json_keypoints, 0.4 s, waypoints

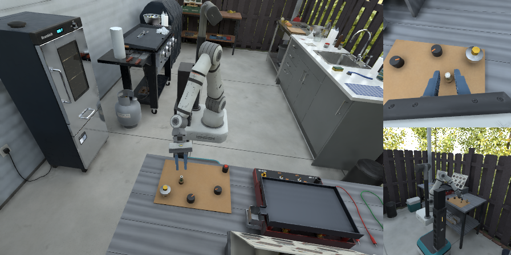R -99 -521 952, 17 -69 -71, -97 -23 -1, 28. Base. Camera -45 -1158 1726, -3 78 -63, 99 9 7
{"arm": {"points": [-118.7, -438.6, 1037.4, -75.0, -515.1, 952.4, -122.0, -526.4, 952.2]}, "base": [0.0, 0.0, 0.000]}

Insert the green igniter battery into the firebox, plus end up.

{"arm": {"points": [-114.3, -455.0, 990.8, -70.6, -531.5, 905.9, -117.7, -542.8, 905.6]}}
